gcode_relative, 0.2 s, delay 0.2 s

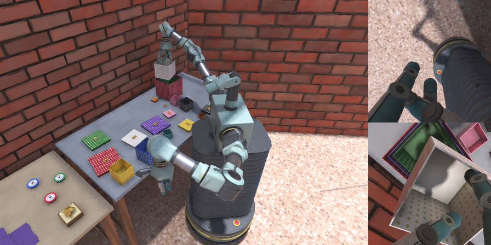R 357 -687 1133, 2 2 -100, 45 89 3, 82, tips 0 34 130, 49 29 155, -49 28 155. L 402 421 1086, 0 0 -100, 69 -72 0, 32, tips 0 -34 130, 16 -14 157, -15 -7 155. Base. Camera 360 1024 1936, -6 -76 -64, -100 8 -1

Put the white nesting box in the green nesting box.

T1 G91 G1 X-3.9 Y-2.8 Z-21.8 A-0.1 B-0.2 C-2.4 S104.9
T2 G91 G1 X0.0 Y0.0 Z0.0 A0.0 B0.0 C0.0 S32.4
